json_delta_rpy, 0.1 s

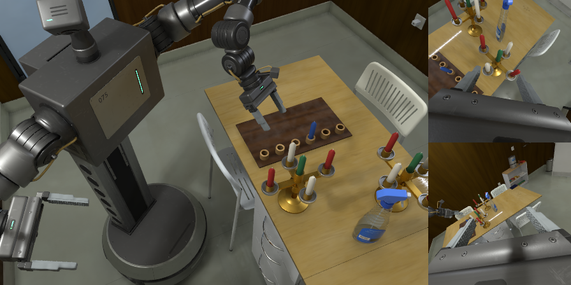R 391 -398 579, 80 52 -30, 49 -86 -16, 110. L 530 208 383, 64 -9 -77, -14 -99 0, 80. Camera 792 -488 1195, -36 51 -78, 86 51 -6

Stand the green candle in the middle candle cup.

{"done": true}
